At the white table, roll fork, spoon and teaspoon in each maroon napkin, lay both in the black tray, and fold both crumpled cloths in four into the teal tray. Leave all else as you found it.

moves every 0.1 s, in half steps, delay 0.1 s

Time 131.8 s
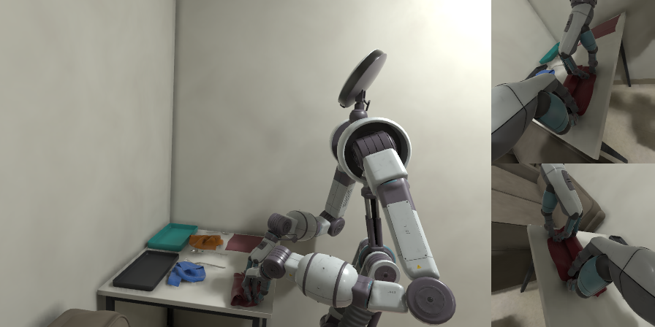C508 R523668582497600498421497439008t522546652i530573654m506575654e623633682 L520669545494600508556509417000t523448649i530428652m506426653e631614459

Lt500501501
Lt500503502i500500501m500500501
Lt499506502i500499501
Lt499507502i500498501m500499501
Lt499507503m500500501
Lt499508503
Li500499501
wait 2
R499504498 L500508500
Lt499508503
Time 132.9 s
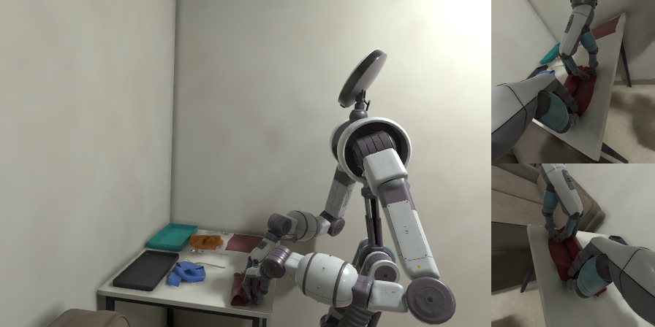C508 R523668582497600498421497439008t522545652i530573654m506575654e623633682 L519668545494600508556510418003t523449650i530425654m506426654e631614459

R497504497 L498508501t499509503
Rm500499500 L498508501t499508503i500501500m500502500
R497506497t500500501 L498510501t499506502m500501500
R497506497t500505499i500497499m500498499 L498510501t499501500i500504499m500502499
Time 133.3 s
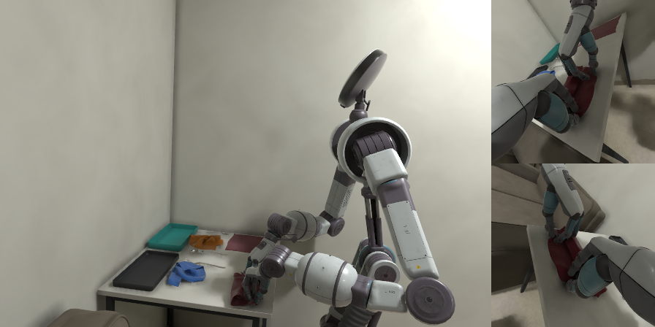C508 R523668582498600498421497439009t522544652i530573654m506574654e622633681 L519668545494600508556510418004t522450651i530426655m506426654e631614459

R496506498t501512497i500493498m500496499 L498510501t500495499i499507498m500503499
R496506498t502517495i500490497m500495498 L497510503t501490497i499510497m500505498
R495504497 L495510504t501490496
Ri500494498m500497499 L495508504t501490497i500508498m500503499
